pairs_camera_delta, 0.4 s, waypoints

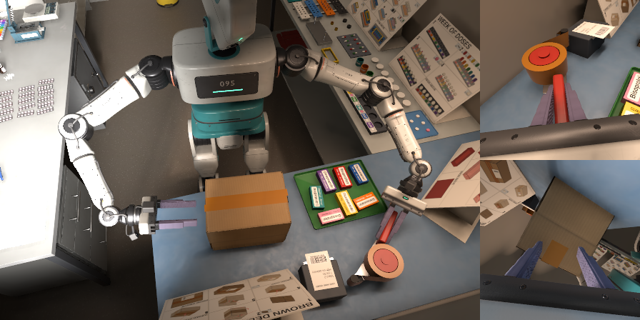R -157 177 1010, 98 0 19, -16 -58 80, 76. L 487 263 1030, -42 90 11, -83 -43 36, 22. Base. Camera 1086, -1 -54 -84

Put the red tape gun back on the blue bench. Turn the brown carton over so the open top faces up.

R: position x=+18 y=+4 z=+11 rotation rx=+20.1 ry=-0.7 rz=+3.9 | L: position x=+0 y=+25 z=+40 rotation rx=+1.6 ry=-4.0 rz=-0.4 grip=-22 | base forward=+0 left=+0 turn_left=+0.0
